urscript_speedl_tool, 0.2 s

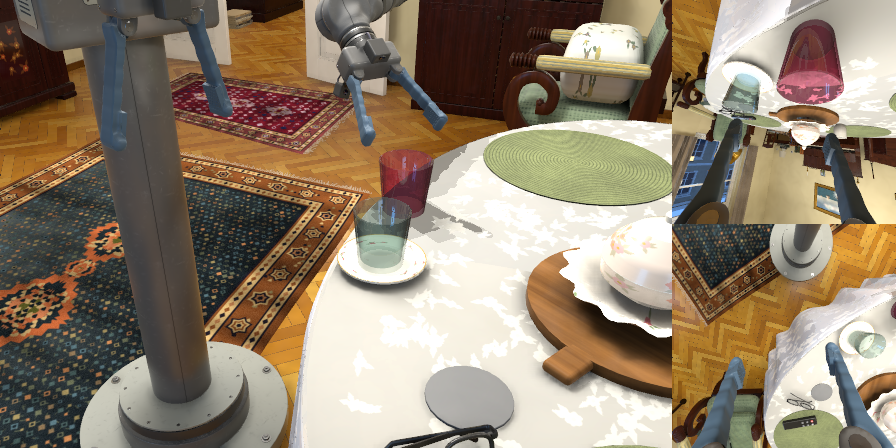R -184 231 636, 0 100 0, 67 0 74, 124. L 110 346 919, 40 58 -72, 88 0 48, 124. Camera 1271, 0 50 87, 100 0 0

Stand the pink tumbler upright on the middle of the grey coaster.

speedl(in_tool([0.000, 0.000, 0.000, 0.00, 0.00, 0.00]), a=5) # right
rq_move(0) # right
speedl(in_tool([0.075, 0.039, 0.015, 0.00, -0.01, -0.01]), a=5) # left
rq_move(0) # left
